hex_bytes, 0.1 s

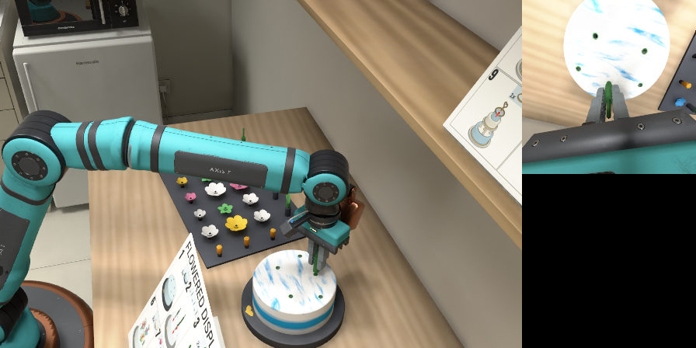R 131 849 803, 0 100 0, -72 0 69, 12. Camera 982, 1 61 79, 100 -1 0

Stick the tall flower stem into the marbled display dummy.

80080C811800800800E93
